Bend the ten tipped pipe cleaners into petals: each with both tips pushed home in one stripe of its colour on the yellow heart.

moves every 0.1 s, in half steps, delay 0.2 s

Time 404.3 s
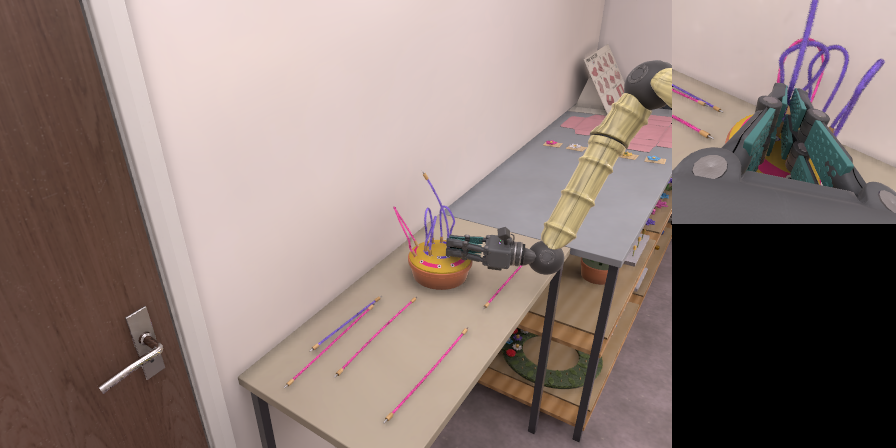C528 R564682546406498534534500594007e683588561

R500534500497500492500
R501536501
R503526500
hold
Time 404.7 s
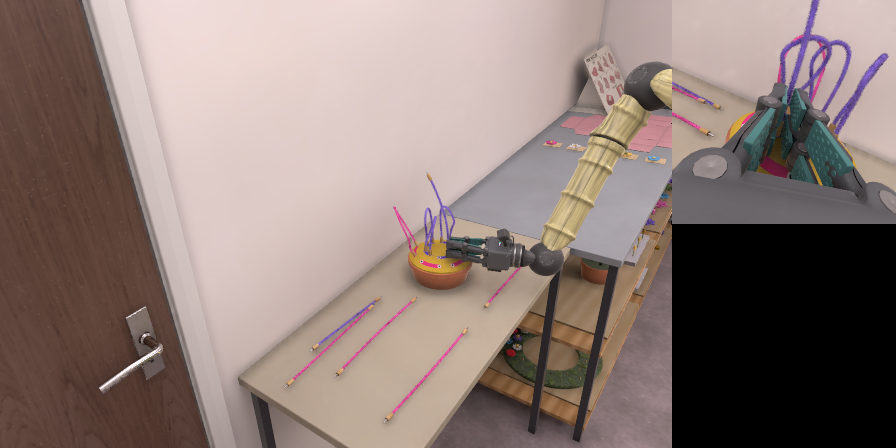C528 R564684546406499535535500594007e682589561

hold
hold
R503512500
R503502500496500493519
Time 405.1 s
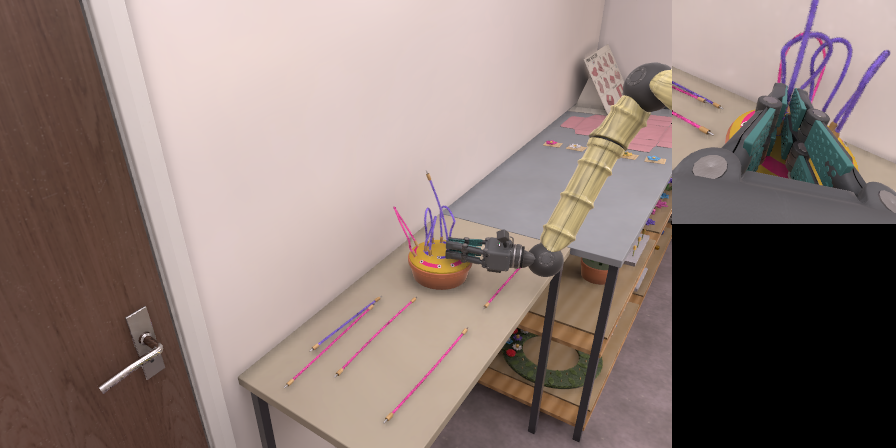C528 R564684546406499535535499594007e682589561

R503500500497500494500
hold
R500496497
R503498497
